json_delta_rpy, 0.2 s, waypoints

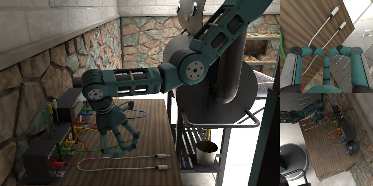R 493 67 934, -35 23 -91, -13 95 29, 17, tips 0 -17 136, 15 8 136, -14 8 136. Base. Camera 493 626 1354, -8 -93 -37, -100 9 -2

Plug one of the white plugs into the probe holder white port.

{"arm": {"position": {"x": -71.9, "y": 16.1, "z": -5.1}, "rotation": {"roll": -0.9, "pitch": 12.5, "yaw": 15.4}, "grip": 0.12, "thumb": {"thumb_x": 0.0, "thumb_y": 0.2, "thumb_z": -0.1}, "index": {"index_x": 0.1, "index_y": 0.2, "index_z": 0.1}, "middle": {"middle_x": -0.2, "middle_y": 0.0, "middle_z": 0.1}}, "base": {"forward": -0.2, "left": 0.0, "turn_left": 0.0}}
